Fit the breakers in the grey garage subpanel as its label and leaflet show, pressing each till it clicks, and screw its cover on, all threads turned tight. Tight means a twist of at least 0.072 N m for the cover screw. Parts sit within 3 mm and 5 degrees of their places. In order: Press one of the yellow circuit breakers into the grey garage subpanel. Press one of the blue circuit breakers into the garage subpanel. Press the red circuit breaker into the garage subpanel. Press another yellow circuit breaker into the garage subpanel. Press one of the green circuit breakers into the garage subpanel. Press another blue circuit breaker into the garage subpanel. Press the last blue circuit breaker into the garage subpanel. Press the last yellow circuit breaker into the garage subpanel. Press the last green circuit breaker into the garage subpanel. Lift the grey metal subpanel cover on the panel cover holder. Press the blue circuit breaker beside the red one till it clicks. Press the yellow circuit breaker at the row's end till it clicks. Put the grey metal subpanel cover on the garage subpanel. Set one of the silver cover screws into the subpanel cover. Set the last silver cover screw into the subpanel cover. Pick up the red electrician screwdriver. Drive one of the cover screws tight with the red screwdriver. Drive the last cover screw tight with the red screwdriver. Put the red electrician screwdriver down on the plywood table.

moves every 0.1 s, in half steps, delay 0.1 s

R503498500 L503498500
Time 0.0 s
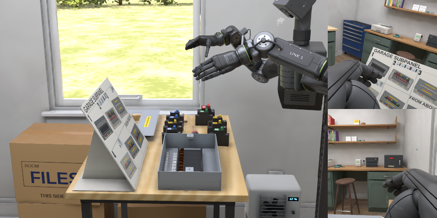C516 R539580763448561440415460534081t513490603i518589604m503590605r489590602l476588586e626615814 L536573613444559559575506565081t513510603i518411604m503411605r489410602l476412586e641578571

R503494500 L503494500
R503480500e500482500 L503480500e500482500
R503460500e500462500 L503460500e500462500
R503444500e500446500 L503444500e500446500
R503438500e500440500 L503438500e500440500
R503444500e503444500 L503444500e501442501
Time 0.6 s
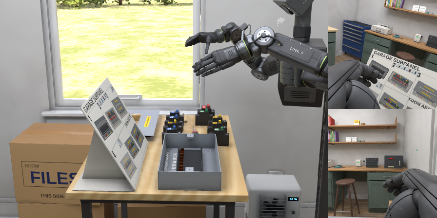C516 R539575763448561440415460534081t513490603i518589604m503590605r489590602l476588586e626610814 L536568613444559559575506566081t513510603i518411604m503411605r489410602l476412586e641573571

R501458501e503458500 L501458501e501456501
hold
hold
R503496500
hold
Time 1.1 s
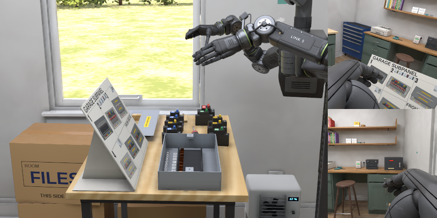C516 R539567763448561440415460534081t513490603i518589604m503590605r489590602l476588586e626603814 L536561613444559559575506566081t513510603i518411604m503411605r489410602l476412586e641566571

L503498500
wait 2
B499503501
B495510505
B489521511
B483533517
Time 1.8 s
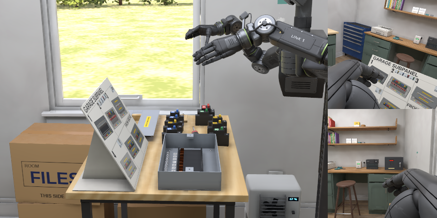C516 R539568760448560439414460533081t513490603i518589604m503590605r489590602l476588586e626603809 L537561611444559558575507566081t513510603i518411604m503411605r489410602l476412586e644566567

B478543522
B474550526
B471555529
R501500501 B470558530
B470559531
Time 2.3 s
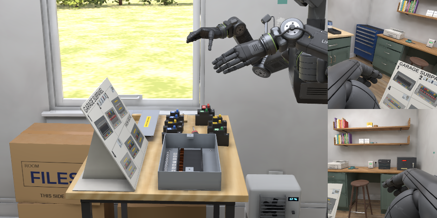C516 R540567722454561435412460525081t513490603i518589604m503590605r489590602l476588586e621603777 L551561572439559553568506573081t513510603i518411604m503411605r489410602l476412586e663566538

B471557530
B473552527
B476546523
B481537519
B487527514
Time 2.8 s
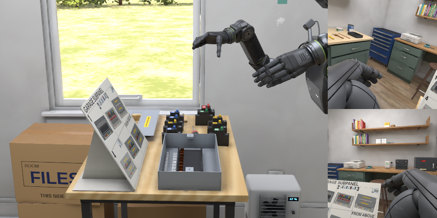C516 R544567683460561432410460517081t513490603i518589604m503590605r489590602l476588586e620603751 L569561535434558547562506579081t513510603i518411604m503411605r489410602l476412586e680566515

B493515508
hold
hold
hold
hold
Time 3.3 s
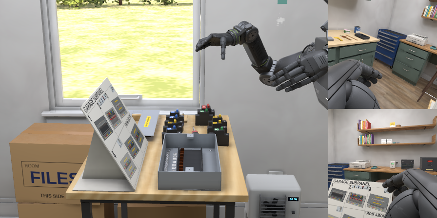C516 R546567673462561430409460515081t513490603i518589604m503590605r489590602l476588586e620603742 L575561526433559545559506580081t513510603i518411604m503411605r489410602l476412586e686565508

hold
hold
hold
hold
hold
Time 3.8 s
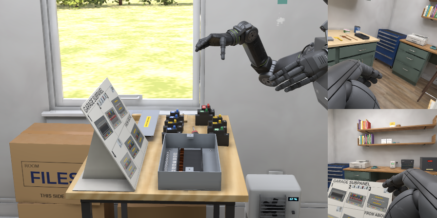C516 R546567673462561430409460515081t513490603i518589604m503590605r489590602l476588586e620603742 L575561526433559545559506580081t513510603i518411604m503411605r489410602l476412586e686566508

Ri499500500m500496500r500499500
Ri498500500m500476497r500485501l500495502
Ri496500500m501455480r501459492l503472506
Ri496500500m501454466r502447467l506450491
Rm501471462r502461457l506451467
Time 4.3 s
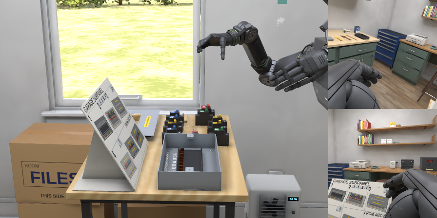C516 R545567673462561430409460515070t513490603i515589604m504555596r490562600l478572591e620603742 L575561526433559545559506580081t513510603i518411604m503411605r489410602l476412586e686566508

Rr501483465l502471461
Rl501494472
Rm501500496r500499494l501501490
R503500503t500502501i500498501r500500496l500501496
R508518512500498497500t500507501i500492501
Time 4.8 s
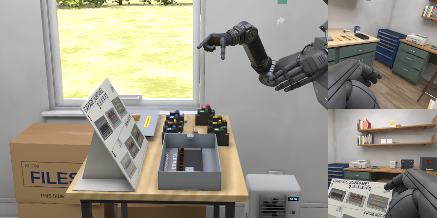C516 R545567673462561430409460515060t513489603i513588604m505537563r491533558l482532552e620603742 L575561526433559545559506580081t513510603i518411604m503411605r489410602l476412586e686566508

R514538526501498493500t500511501i500488501
R521568546502496486500t500512501i500488500
R527592560502494480500i500491500
R530608571503492476500i500496500
R533618576503490476500t500504498i500497500e607510522
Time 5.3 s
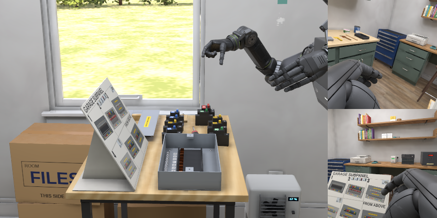C516 R549578680468564430406467512039t513503606i513572605m506537562r491533556l482533550e634604747 L575561526433559545560506580081t513510603i518411604m503411605r489410602l476412586e686566508

R534620579504490474500t500498500i500496500r500500499l501500500e597518509
R535622578504490474500t500511500i501484498m500500498r500500498l501500499
R535622580503492473500t500502500i499500500m500499500r500500499l501500500
R535622580503492473500t500501499
R535616583503492473500t500499499m500500501l500500501
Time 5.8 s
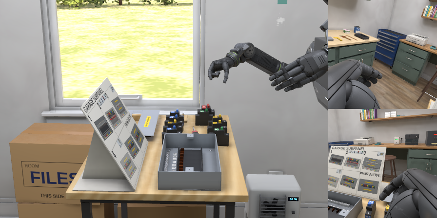C516 R555602695484569429402483506028t513509605i513564605m506537562r491533555l482533549e651609747 L575561526433559545560506580081t513510603i518411604m503411605r489410602l476412586e686565508

R537608585504490474500
R533590576505492477500t500501500
R529568564505494483500
R520542543502496489500
R512522522
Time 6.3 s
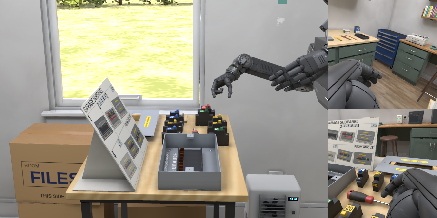C516 R562620709497571430400497501033t513508604i512570605m506537562r491533555l482533550e657611745 L575561526433559545559506580081t513510603i518411604m503411605r489410602l476412586e686565508

hold
hold
hold
R492518488
R483536474
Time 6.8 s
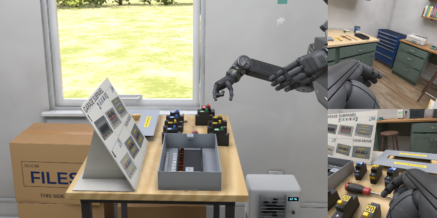C516 R563623712500572430400500500033t513508604i512570605m506537562r491533555l482533550e658612745 L575561526433559545559506580081t513510603i518411604m503411605r489410602l476412586e686565508

R475554462
R471562458
R474562460
R477560466503502500500
R485558475
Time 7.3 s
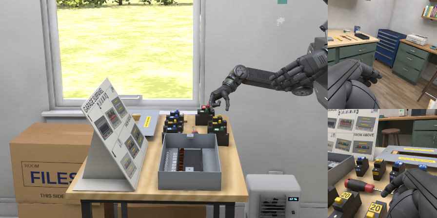C516 R558633705500572430400500500033t513508604i512570605m506537562r491533555l482533550e655615743 L575561526433559545559506580081t513510603i518411604m503411605r489410602l476412586e686565508

R489552482
R497538489500500500500
hold
R501508499
hold
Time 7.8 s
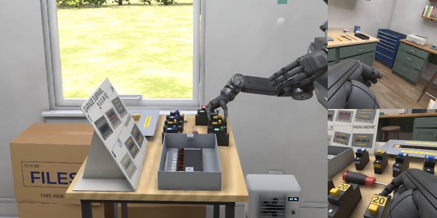C516 R556641702500572431400500500033t513508604i512570605m506537562r491533555l482533550e653619740 L575561526433559545559506580081t513510603i518411604m503411605r489410602l476412586e686565508

hold
Rt499503500i500498500
Rt500509500i500492500
Rt500511500i500488500
Rt500507499i501493499l500500499
Rt500514497i501486497m500500497r500500498l500500498
Rt501520495i502481495l501500498
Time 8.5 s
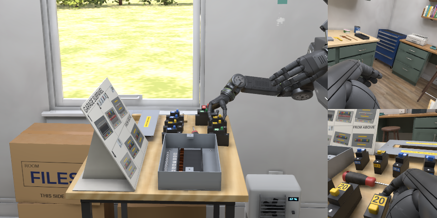C516 R556642702500572431400500500023t513515604i513564605m506537562r491533555l482533549e653619740 L575561526433559545559506580081t513510603i518411604m503411605r489410602l476412586e686565508

Rt500513498i501487498r500500497l501501498
Rt500510499i501490499m500500497l501501498
Rt500507499i501493499r500500498
Rm500500497r500500498l500500498
R500496500m500500497r500500498
R500472500r500500498l500500498
R500442500
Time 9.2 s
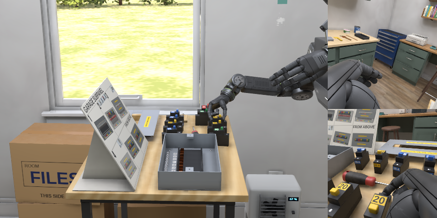C516 R556641702500572431400501500022t513516604i513564605m506537555r492533550l482534545e653619740 L575561526433559545559506580081t513510603i518411604m503411605r489410602l476412586e686565508

R500404494m500500498r500501498l500501498
R498384485
R489390452t502509499i501491499m500501498
R478412418500502500500t502512498i501489498r500501499l500501499
R469444388t502514497i501486497
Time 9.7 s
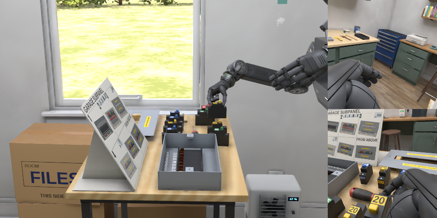C516 R555622696500573431400501500022t513516604i513564605m506538553r492534548l482535543e647612745 L575561526433559545559506580081t513510603i518411604m503411605r489410602l476412586e686565508

R463470372t502516497i501484497r500501499
R461486362499502501500t502518496i502482496r500501499
R459494358t502519496
R459496355t502522495i503479495r500501499
R460496353499502501500
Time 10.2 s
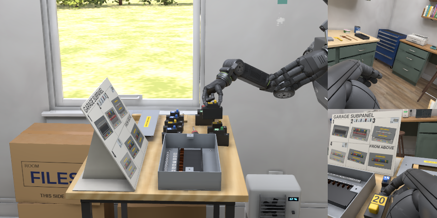C516 R547619671500573431400501502021t513517604i513564605m506538553r492536547l482535543e629618736 L575561526433559545559506580081t513510603i518411604m503411605r489410602l476412586e686565508

R460496353
R462498355499502501500
R462498355
R462498355499504501500
R462496355
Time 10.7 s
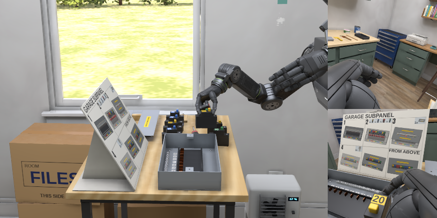C516 R539619645499572431400501503021t513517605i514564605m506538553r492536547l482535543e614624721 L574561526433559545559506580081t513510603i518411604m503411605r489410602l476412586e686565508

R460496353
R460498356500502503500
R462498355e438484387
R462498355500502503500e433462404
R462498355e425438419
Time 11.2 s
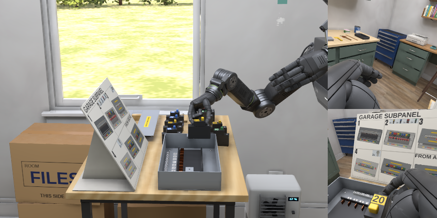C516 R530619614498572431400501504021t513517605i514564605m506538553r492536547l482535543e598624695 L575561526433559545559506580081t513510603i518411604m503411605r489410602l476412586e687565508

R462498360e431432418
R462500366500502500500e446440405
R466504380e464456400
R474514395499502501500t503521494i501478494e474462412
R480532417e481468437
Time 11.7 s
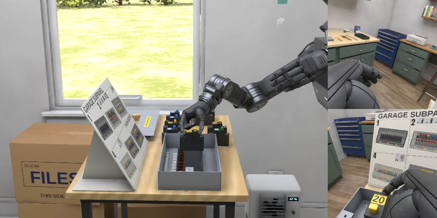C516 R522619589497572431400501505021t513517605i514564605m506538553r492536547l482535543e587613678 L575561526433559545559506580081t513510603i518411604m503411605r489410602l476412586e687566508

R486552441500502503500e485470462
R493564466e489480482
R496564486e493486496
R501548496e496494502
hold
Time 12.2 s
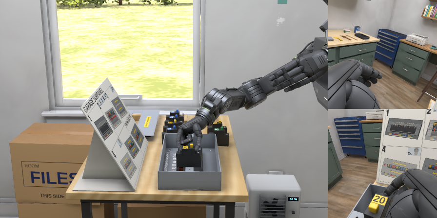C516 R520629581496572431400500506021t515517604i512564605m506538553r492536547l482535543e585609674 L575561526433559545559506580081t513510603i518411604m503411605r489410602l476412586e687565508

hold
hold
hold
hold
Rt500521495
hold
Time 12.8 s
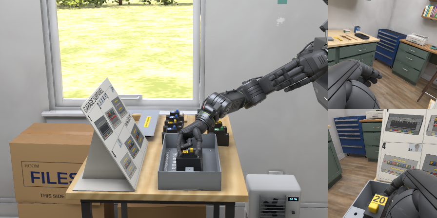C516 R520632581496573431400500506021t514517605i512564605m506538553r492536547l482535543e585609674 L575561526433559545559506580081t513510603i518411604m503411605r489410602l476412586e687566508

R503496503
hold
hold
hold
R506508500499498501500
R507518498499496501500
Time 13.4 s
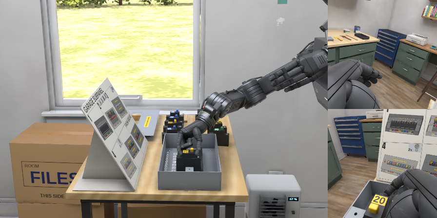C516 R520631581496572431400500506021t513517605i512564605m506538553r492536547l482535543e585609674 L575561526433559545559506580081t513510603i518411604m503411605r489410602l476412586e687566508

R508524497
R506526497499496501500
R504526498
R503526500
R503528503e504506498
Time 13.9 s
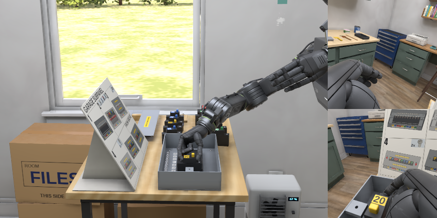C516 R521636580497572431400499504021t513517605i512563605m506538553r492536547l482535543e586611674 L575561526433559545559506580081t513510603i518411604m503411605r489410602l476412586e687566508

R503530503t500521494e501502499
R501528501e501502499
R501526501e501502499
hold
hold
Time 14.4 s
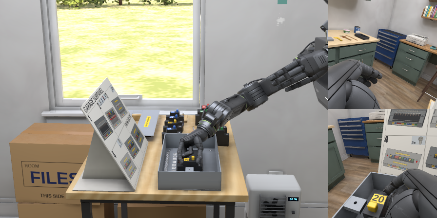C516 R521638580496571430400498503021t516517604i514564605m506538553r492536547l482535543e586611674 L575561526433559545559506580081t513510603i518411604m503411605r489410602l476412586e686566508

hold
R501506501t499516497i501483497
R503496503t499505499i500494499
R503494503t500499500i500501500
R503492503t500499500
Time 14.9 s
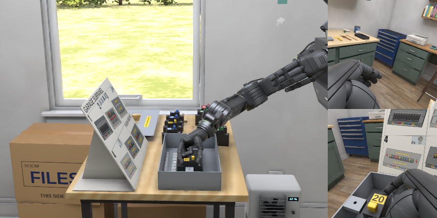C516 R521638580497572430400499503023t515516604i514565605m506538553r492536547l482535543e586611674 L575561526433559545559506580081t513510603i518411604m503411605r489410602l476412586e686566508

R503474508t500498500i500502500
R504452517t500498500i500502500
R502436540t500493500i500505500m500500501r500499501l500500501
R502434564497500500500t499493500i500505500m500499505l500500502
R499452596t498495500i499503500m500498506r500500504l500499503e497486589
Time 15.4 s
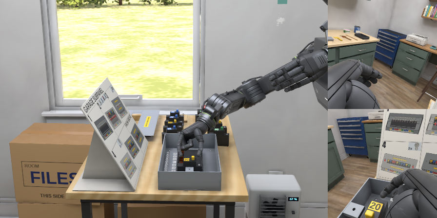C516 R521631583497572431400499504029t515511605i513569605m506538553r492535547l481535543e585609677 L575561526433559545559506580081t513510603i518411604m503411605r489410602l476412586e687566508

R497472622496500499500t498498500m500499506r500499504l501498505e508492610
R495488639496500499500m500500505r500499506l500499503e517496621
R496496647496500499500t499500500e527496625
R495498649496500499500t499500500r500499504l500500501e536494621
R496500650496500499500m500500501l501499503e541488618
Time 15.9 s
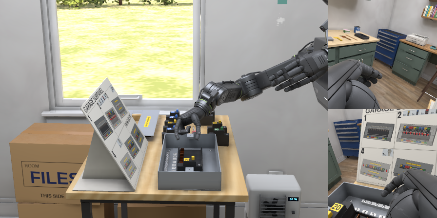C516 R520627607496570429400499504033t513508605i513571605m506537561r492534554l481534547e587608697 L575561526433559545559506580081t513510603i518411604m503411605r489410602l476412586e687566508

R495500652494500500500e545482614
R495500652
R495500652
R495500652497502500500
R495500652496502499500
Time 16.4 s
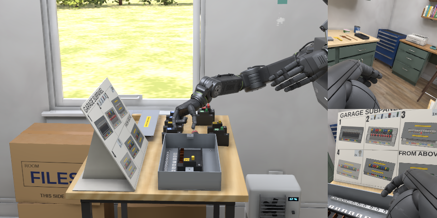C516 R519627636496568427400499505033t513508605i512571605m506537562r492533555l482533550e595605719 L575561526433559545559506580081t513510603i518411604m503411605r489410602l476412586e687566508

R495500652494502500500
R493500650
R493500650494500500500
R493498650
R495498649496500499500
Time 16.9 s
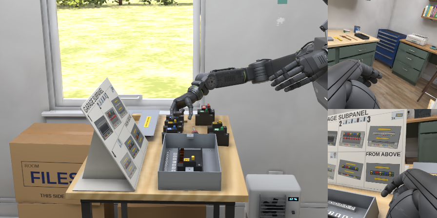C516 R517627668496566425400500506033t513508605i512571605m506537562r492533555l482533550e608599736 L575561526433559545559506580081t513510603i518411604m503411605r489410602l476412586e687566508

R495498649497502500500e540488533
R495500649496502502500e534494525
R495500649496502502500e526496519
R495500649494500500500
R495498649
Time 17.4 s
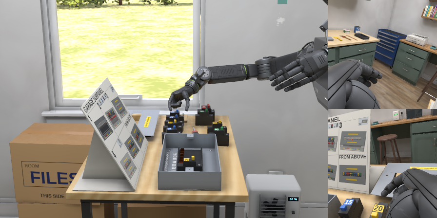C516 R515627698495564423400500507033t513508605i512571605m506537562r492533555l482533550e615598741 L575561526433559545559506580081t513510603i518411604m503411605r489410602l476412586e687566508

R496500647497500500500
R497506643497500500500
R495512636
R497518613
R497520587
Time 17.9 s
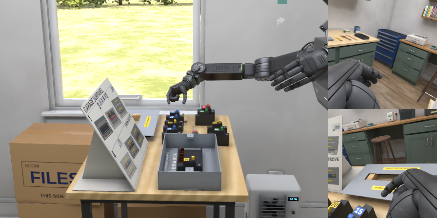C516 R514629725495562421400500506033t513508605i512571605m506537562r492533555l482533550e611598738 L575561526433559545559506580081t513510603i518411604m503411605r489410602l476412586e687566508

R500516551500502500500
R501508525
hold
hold
hold
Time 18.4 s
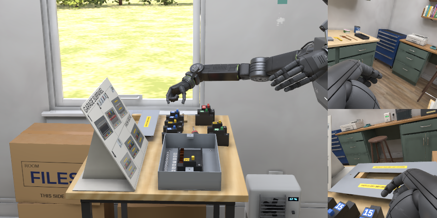C516 R514631732494562421400500507033t513508605i512571605m506537562r492533555l482533550e607597736 L575561526433559545559506580081t513510603i518411604m503411605r489410602l476412586e687566508

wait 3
R501500496
hold
hold
R501498499
hold
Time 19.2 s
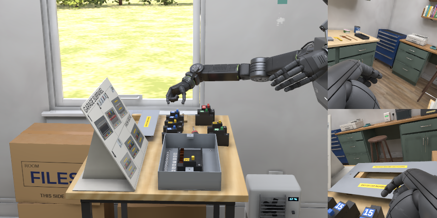C516 R514631732494562421400500507033t513508605i512571605m506537562r492533555l482533550e607597736 L575561526433559545559506580081t513510603i518411604m503411605r489410602l476412586e687566508

hold
R499510483
R498520466500498500500
R496534456
R497542459
R498544469
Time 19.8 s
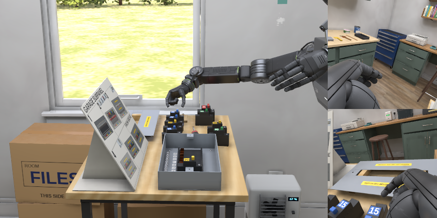C516 R513635726495562421400500506033t513508605i512571605m506537562r492533555l482533550e607600735 L575561526433559545559506580081t513510603i518411604m503411605r489410602l476412586e687566508

R501544482
R501532490
hold
hold
hold
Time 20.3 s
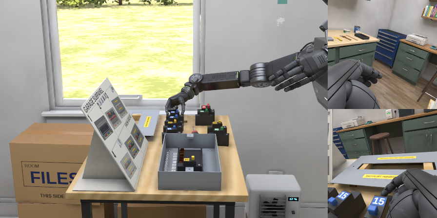C516 R513641724495562421400500506033t513508605i512571605m506537562r492533555l482533550e607603733 L575561526433559545559506580081t513510603i518411604m503411605r489410602l476412586e687566508

hold
Rt500502500i500497500
Rt500508500i500491500
Rt500512500i500488500
Rt500503500i500497500
Rt500508499i501492499m500500499r500501499l500500498
Rt501515497i502485497m500500497r500500497
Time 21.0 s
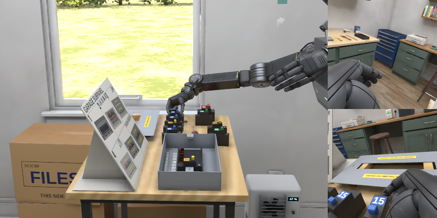C516 R513641724495562421400500506022t513515605i513563605m506537561r492534554l482533549e607603733 L575561526433559545559506580081t513510603i518411604m503411605r489410602l476412586e687566508

Rt502520495i503480495
Rm500500497l501500498
Rt502521495i503478494m500500497r500500498
Ri502478494r500500498l501500498
R503492500m500500497r500500498l500500498
R503470500r500500498e508484515
R503440500
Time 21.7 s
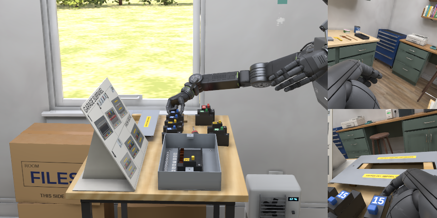C516 R513641724495562421400500506021t513515604i513562605m506537557r492533551l483533546e607603733 L575561526433559545559506580081t513510603i518411604m503411605r489410602l476412586e687566508

R503406494m500500498r500500498l500500498
R505384483
R506390452
R509410416m500501499r499501499l500501499
R510444385
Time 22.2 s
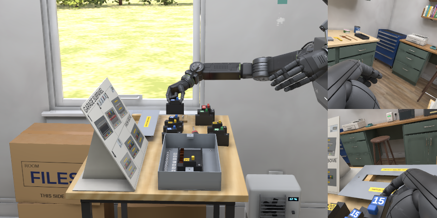C516 R513623720495562422400500507021t513515604i513562605m506537554r492533549l482533544e612596740 L575561526433559545559506580081t513510603i518411604m503411605r489410602l476412586e687566508

R512470365499498501500e513492512
R513486358
R514494353r500501499l500501499
R514498353
R514498351
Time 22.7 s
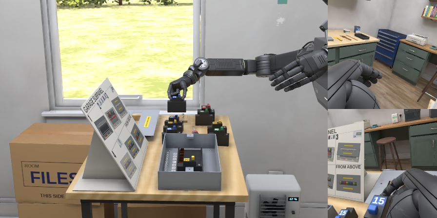C516 R515618694495562422400500506022t513515604i513562605m506538553r491535548l482534543e613595741 L575561526433559545559506580081t513510603i518411604m503411605r489410602l476412586e687566508

R513498352
R513498352
R513498352e454502464
R513496352r500501500
R514496353
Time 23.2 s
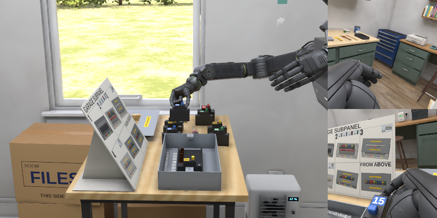C516 R516619668495562422400500506022t513515604i513562605m506538553r492535547l482535543e608596737 L575561526433559545559506580081t513510603i518411604m503411605r489410602l476412586e687566508

R514496353
R513498355
R513498355
R513498355500500500500
R513498355e449524405
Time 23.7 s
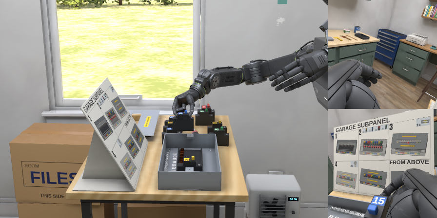C516 R518619639496562422400500506022t513515604i513562605m506538553r492536547l482535543e597600725 L575561526433559545559506580081t513510603i518411604m503411605r489410602l476412586e687566508

R513496355
R513496355
R513498358
R512500362
R511504375e474510395
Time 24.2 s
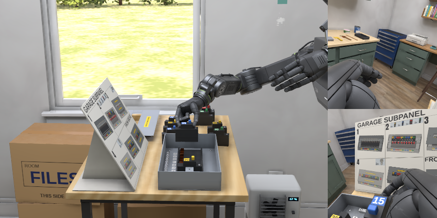C516 R520619607496562422400500505022t513515604i513562605m506538553r492536547l482535543e587605700 L575561526433559545559506580081t513510603i518411604m503411605r489410602l476412586e687565508

R510512393
R509530419
R507550442
R507562466
R505562483t503522494i502479494
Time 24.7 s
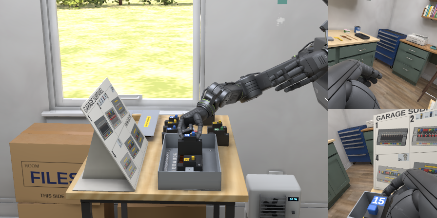C516 R521623589496562422400500505022t513515604i513562605m506538553r492536547l482535543e585607688 L575561526433559545559506580081t513510603i518411604m503411605r489410602l476412586e686566508

R504546496
hold
hold
hold
hold
